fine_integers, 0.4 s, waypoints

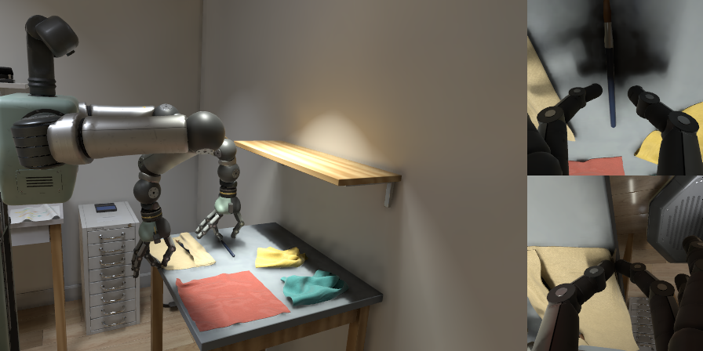R 351 -104 24, 17 0 -99, -99 0 -17, 0, tips 0 -10 146, 23 78 145, 0 7 148, -23 78 145. L 602 4 47, 3 2 -100, 99 -12 3, 28, tips 0 24 145, 23 -102 129, 0 -22 147, -23 -103 129. Base. Camera 162 -1187 560, 42 88 -22, 91 -42 7
35141,-10390,2435,-21378,21327,-1867,0,0,-953,14557,2303,7752,14541,0,698,14804,-2303,7754,14476,60225,364,4749,23467,20768,531,2778,0,2353,14501,2303,-10237,12882,0,-2195,14680,-2303,-10273,12912,0,0,0

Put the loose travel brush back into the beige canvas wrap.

35142,-10369,2442,-21381,21328,-1866,0,0,1857,12914,2303,7743,14548,0,-3317,11822,-2303,7830,14453,60135,211,2628,22514,22180,-37,2831,0,2422,14530,2303,-10244,12873,0,-2214,14696,-2303,-10268,12925,21,1,0
